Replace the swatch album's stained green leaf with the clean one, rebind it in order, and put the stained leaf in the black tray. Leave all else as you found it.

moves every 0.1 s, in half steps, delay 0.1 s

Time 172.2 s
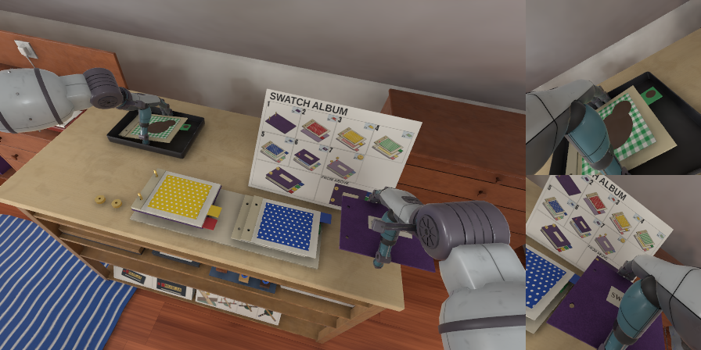C550 R576631323499600500523500597119t522476645i530640647m506636651e570583182 L415660432511599498477500403119t521522646i530359647m506359648e312592337

Lt499502499i500499499
L500492500t501503499
L500472500
L500446500
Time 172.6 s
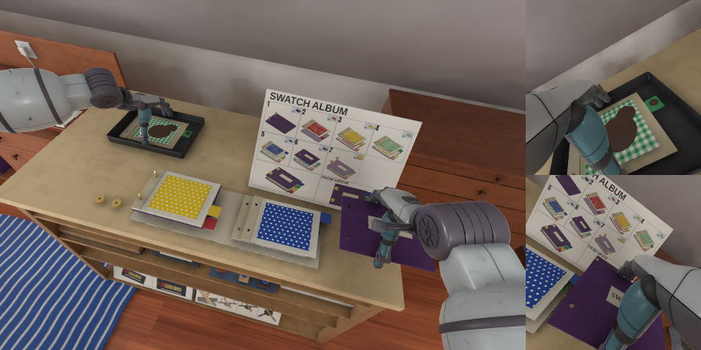C550 R576631323499600500523500597119t522476645i530640647m506636651e570583182 L415658432511599498477500403119t521525645i530357645m506357647e312591337

L499420498
L498412485499500503500t500501499e485460502
L492428453500500504500e468462494
L487454423500500504500e452476483
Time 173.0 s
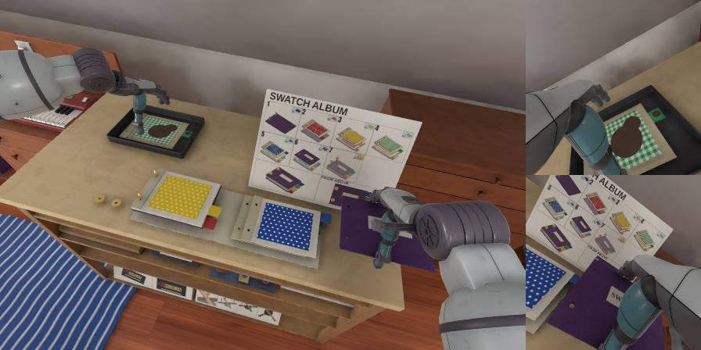C550 R576631323499600500523500597119t522476645i530640647m506636651e570583182 L415641429510600498477500403119t521526644i530357645m506357646e307583337

L482478403500502504500e446486477
L481496394499502506500e446492475
L482502391499502506500e451496474
L484504392500502507500e459498476
